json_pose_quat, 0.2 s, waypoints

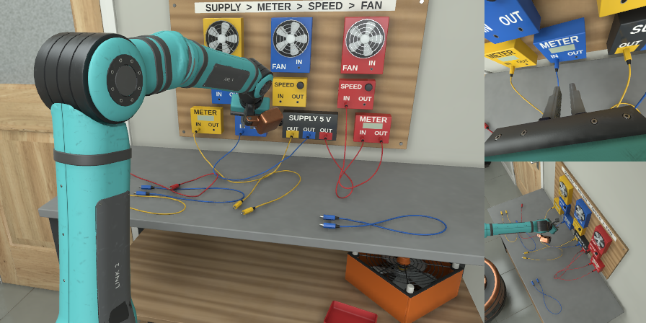R 801 191 150, 50 43 -75, 53 -84 -12, 17. Camera -181 -471 499, 76 53 -37, 57 -82 -2
{"arm": {"position": [0.801, 0.191, 0.150], "rotation": [0.151, -0.905, -0.240, -0.318], "gripper": 0.017}}

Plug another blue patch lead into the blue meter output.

{"arm": {"position": [0.769, 0.125, 0.147], "rotation": [0.183, -0.866, -0.359, -0.297], "gripper": 0.024}}
